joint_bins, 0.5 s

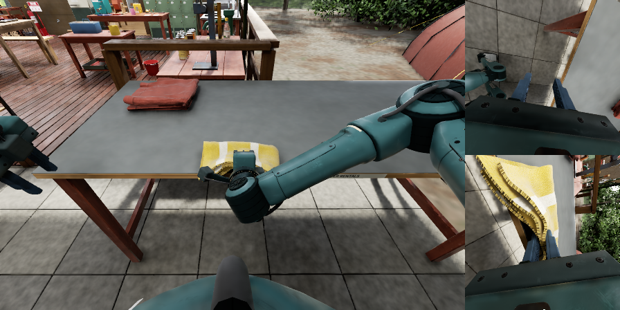R joints 95 15 -117 119 -158 91 28, 487 -26 824, 89 0 -46, 46 1 89, 14. L joints 95 89 -82 120 -88 92 -59, 375 398 894, 18 -1 -98, 98 0 18, 44. Torso joints 259. Base. Head 0 42. Camera 113 0 1193, 74 0 -67, 0 -100 0

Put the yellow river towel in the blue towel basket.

145 137 146 126 170 110 106 15 128 128 128 128 128 129 128 102 127 128 128 128 128 128
